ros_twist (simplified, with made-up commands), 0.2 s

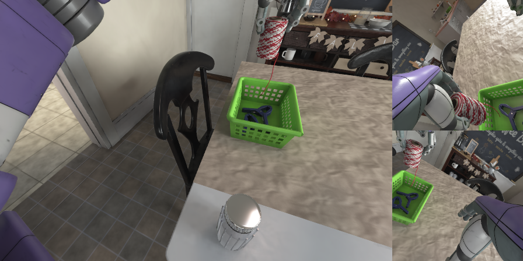R 520 -117 211, 0 0 -100, 100 0 0, 96, tips 15 -12 123, 21 106 124, 4 106 125, -13 107 122. L 688 114 228, 25 11 -96, -66 74 -9, 42, tips 15 -17 124, 23 -74 125, 6 -74 125, -11 -43 55. Camera 250 43 312, 61 38 -70, 52 -85 0

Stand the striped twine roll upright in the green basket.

right_twist: {linear: {x: 0.000, y: 0.000, z: 0.000}, angular: {x: 0.00, y: 0.00, z: 0.00}}
right_gripper: {position: 0.096}
right_thumb: {thumb_x: 0.000, thumb_y: 0.000, thumb_z: 0.000}
right_index: {index_x: 0.000, index_y: 0.000, index_z: 0.000}
right_middle: {middle_x: 0.000, middle_y: 0.000, middle_z: 0.000}
right_ring: {ring_x: 0.000, ring_y: 0.000, ring_z: 0.000}
left_twist: {linear: {x: -0.061, y: -0.016, z: -0.172}, angular: {x: 0.00, y: 0.00, z: 0.00}}
left_gripper: {position: 0.027}
left_thumb: {thumb_x: 0.000, thumb_y: 0.000, thumb_z: 0.000}
left_index: {index_x: 0.000, index_y: 0.000, index_z: 0.000}
left_middle: {middle_x: 0.000, middle_y: 0.000, middle_z: 0.000}
left_ring: {ring_x: 0.000, ring_y: 0.000, ring_z: 0.000}
